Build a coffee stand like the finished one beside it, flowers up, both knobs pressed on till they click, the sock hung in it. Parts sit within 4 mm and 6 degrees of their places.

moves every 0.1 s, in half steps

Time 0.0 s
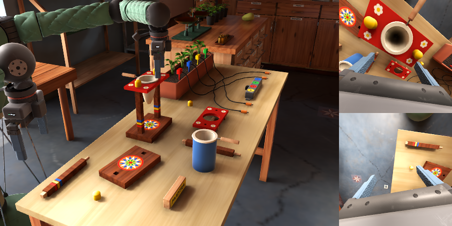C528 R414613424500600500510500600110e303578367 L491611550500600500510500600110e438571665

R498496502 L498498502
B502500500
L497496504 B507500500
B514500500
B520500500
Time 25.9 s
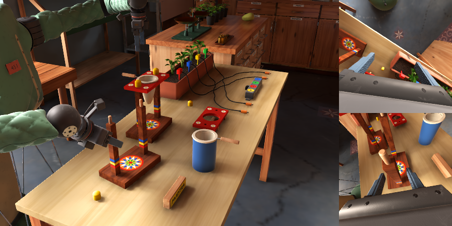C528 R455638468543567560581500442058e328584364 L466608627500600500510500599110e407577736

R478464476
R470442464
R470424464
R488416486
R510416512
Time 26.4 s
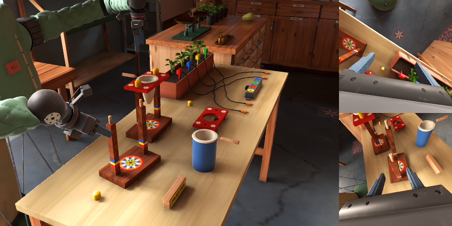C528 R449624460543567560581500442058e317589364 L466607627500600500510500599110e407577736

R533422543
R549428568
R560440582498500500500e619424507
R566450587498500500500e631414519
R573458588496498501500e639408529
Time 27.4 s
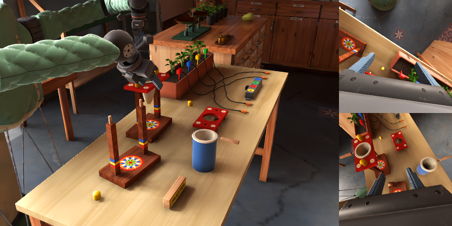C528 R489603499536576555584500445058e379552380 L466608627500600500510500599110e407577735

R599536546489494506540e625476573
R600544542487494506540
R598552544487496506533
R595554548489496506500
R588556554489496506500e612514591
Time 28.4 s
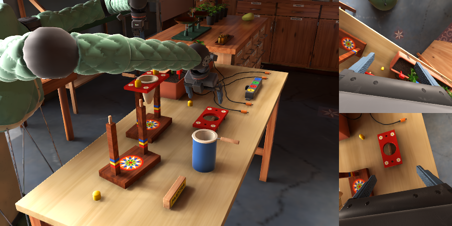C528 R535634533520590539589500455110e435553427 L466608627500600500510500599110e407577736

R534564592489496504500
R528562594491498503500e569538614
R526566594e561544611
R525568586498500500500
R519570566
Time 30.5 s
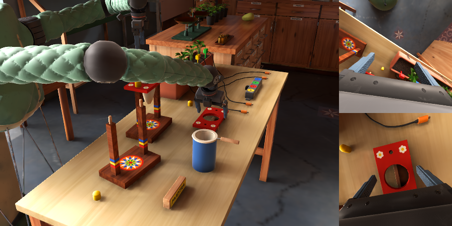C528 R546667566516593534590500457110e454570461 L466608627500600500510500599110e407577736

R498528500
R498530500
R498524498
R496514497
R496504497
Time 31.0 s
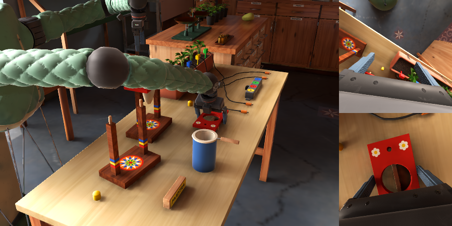C528 R546673566516593534590500457110e455574462 L466608627500600500510500599110e407577735

hold
R498496498500500500460
R498496498500500500460
R498498498500500500460
R498496498500500500490e505514515
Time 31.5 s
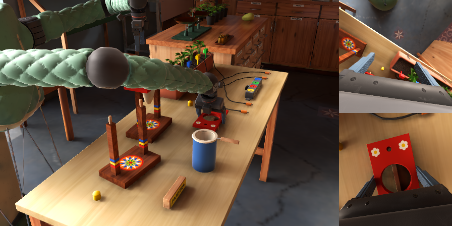C528 R546673566516593534590500457100e455574462 L466608627500600500510500599110e407577735

R498496500500500500490e505510517
R498498500500500500490
hold
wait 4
R498480498
R496458497
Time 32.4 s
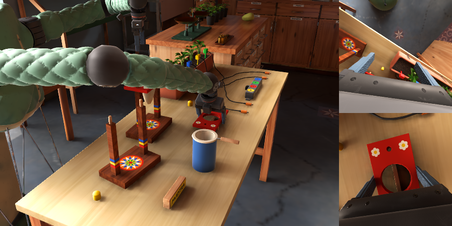C528 R546672566516593533590500457100e455573462 L466608627500600500510500599110e407577735

R496428491
R491408482
R484400465
R479402445
R475422426e471468444
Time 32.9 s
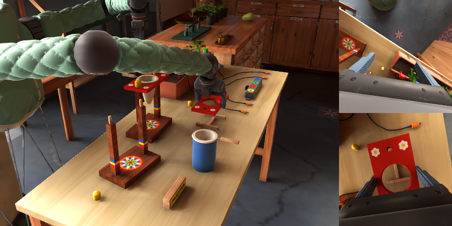C528 R543649558516593533590500456100e449560452 L466608627500600500510500599110e407577735

R469442411e467476435
R463456400e461488424
R459466391e456494419
R455468388e450496418
R452462396e447496421
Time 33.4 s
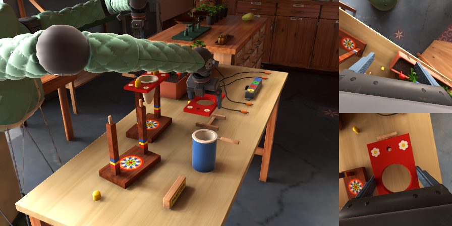C528 R534638531516593534590500457100e435552428 L466608627500600500510500599110e407577736

R446454403500502500500e444488427
R443442410500506500500e439480432
R439432424500508500500e440478440
R432426435500508502500e437476444
R423430441500508502500e434476448
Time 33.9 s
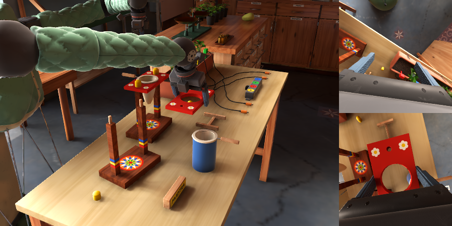C528 R520624510518593533588500452100e415544407 L466608627500600500510500599110e407577736

R412444446500508500500e428482446
R402454448500508500500e423490443
R393466448500508502500e419498443
R387480451500508502500e417506442
R385488453500508502500e413512444
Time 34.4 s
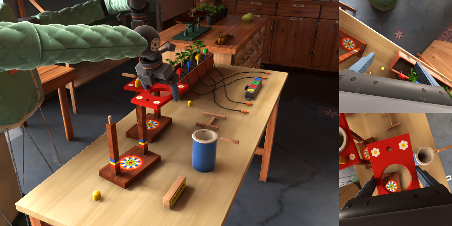C528 R491612494521593531583500445100e390541389 L466608627500600500510500599110e407577736

R386494455500506500500e414522448
R397500461500504500500e421530453
R420506469500504502500e443526467
R453512481
R477514492
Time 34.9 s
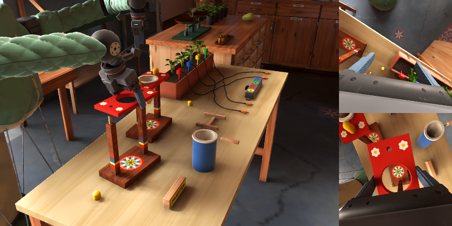C528 R468613485522593530581500441100e369548377 L466608627500600500510500599110e407577736

R490512498
R496506501
hold
R496496499
hold
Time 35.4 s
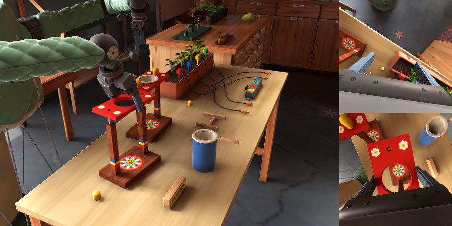C528 R467615484521593530581500441100e368549376 L466608627500600500510500599110e407577736

hold
hold
R500498502
hold
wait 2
R498498502
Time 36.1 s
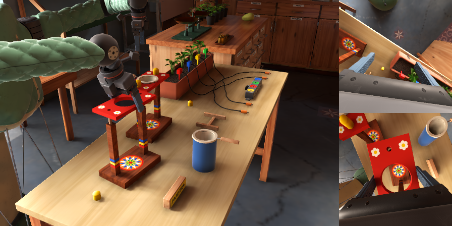C528 R467615484521593530581500441100e369549376 L466608627500600500510500599110e407577736

hold
R498502500
R498506500
R496506499
R496506499
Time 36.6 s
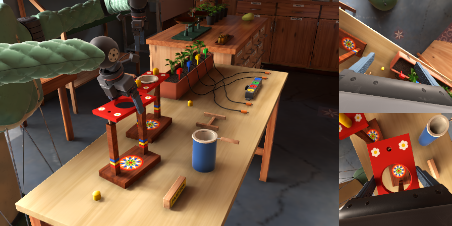C528 R467617484521593530581500442100e369549376 L466608627500600500510500599110e407577736

R498508500
R498508500
R498506500
R498506500500500498500
R498506500
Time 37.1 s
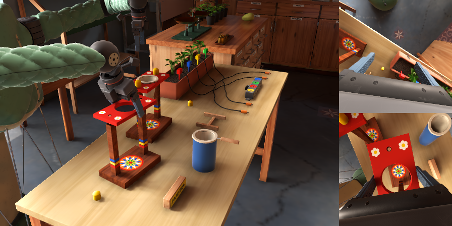C528 R467620484522593530581500442100e369551376 L466608627500600500510500599110e407577736

R496506499
R498506500
R498506500
R498506502
R498508502e513494506
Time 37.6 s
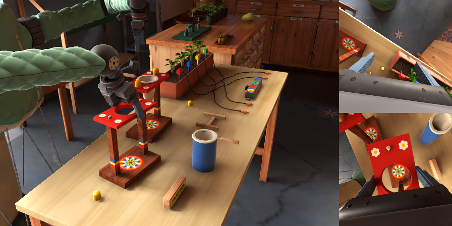C528 R467623485522593530581500441100e370552376 L466608627500600500510500599110e407577736

R498508500
R496506499
hold
R498498500
R498496500
hold
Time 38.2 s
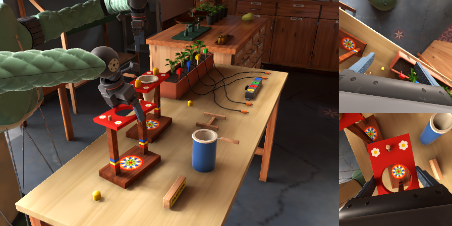C528 R467624485522593530581500442100e370551376 L466608627500600500510500599110e407577736

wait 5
R496496499
hold
R498496500
hold
R498498500500500500510
R498498500500500500507
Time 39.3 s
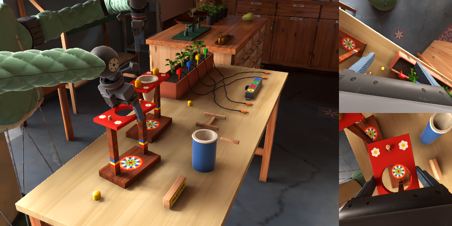C528 R467624484522593530581500442100e370551376 L466608627500600500510500599110e407577736

hold
hold
hold
hold
R498478502500500500503
R501458504
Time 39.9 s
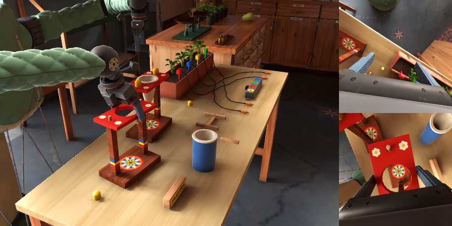C528 R467622485522593530581500442107e370551376 L466608627500600500510500599110e407577736

R517450519
R538446539e558454539
R562452564500504502500e589440559
R581460582499510504500e610440577
R586468587499520504500e614442590
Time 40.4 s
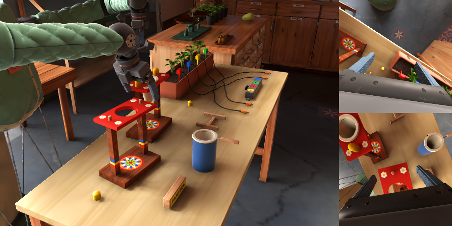C528 R480610498521593529579501439110e386538388 L466608627500600500510500599110e407577736

R582472586499528506500e609444597
R578476587499534508500e607448605
R570484586499538508500e599454607
R565490589498540510500e593460614
R561498592498540510460e591470618
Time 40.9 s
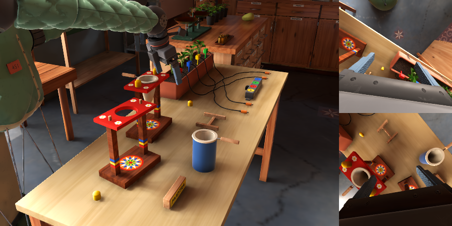C528 R502605522521596520554506416110e411523416 L466608627500600500510500599110e407577736

R556508595498542510460e587478623
R548514596501540508460e580486622
R541522599501540508473e577496626
R535528600498540510500e572504629
R530538603498540510500e572514633
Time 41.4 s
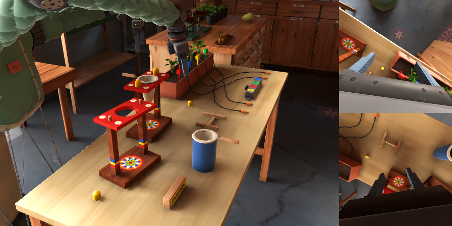C528 R515611551517598511518508402058e430517449 L466608627500600500510500599110e407577736

R524544602498540510500e566524630
R521548597498540510500e559532626
R517552595498540510500e553538625
R513558598500540510500
R511560596501540508500
